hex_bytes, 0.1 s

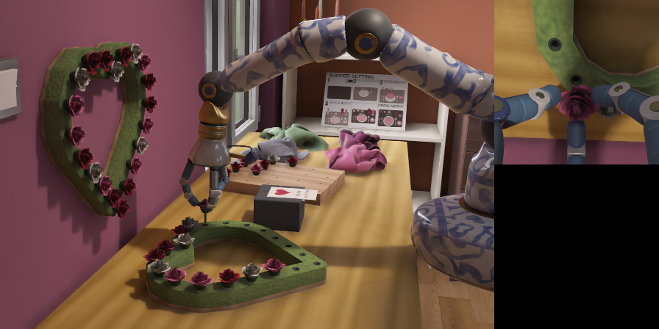R -86 437 1268, -9 100 2, -64 -4 -76, 31, tips 0 -24 146, 20 12 146, -20 11 146. Base. Camera 529, 0 27 96, 100 -1 0

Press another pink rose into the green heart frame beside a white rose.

8027FB851800800800E2F8008008007FC7F17F8800800800800800800
